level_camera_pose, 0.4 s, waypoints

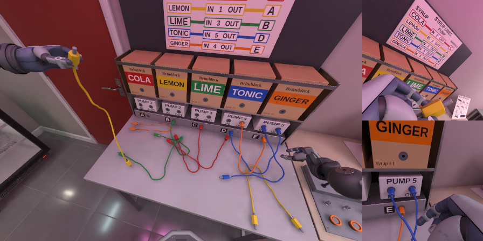R 413 458 274, -37 77 52, 82 0 57, 17, tips 13 19 105, 13 59 105, 6 36 62, -8 34 56. L -255 121 323, 91 6 -40, -39 -14 -91, 6, tips 11 -26 104, 13 -52 105, 5 -38 52, -8 -37 47. Base. Head 0 45. Camera 650, 0 71 71, 100 0 0
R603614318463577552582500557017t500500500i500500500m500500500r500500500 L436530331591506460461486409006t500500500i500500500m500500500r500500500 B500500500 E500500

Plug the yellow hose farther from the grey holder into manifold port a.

R603614318463577552582501557017m500500499 L436530331591506460461486409000t503485495i502514495
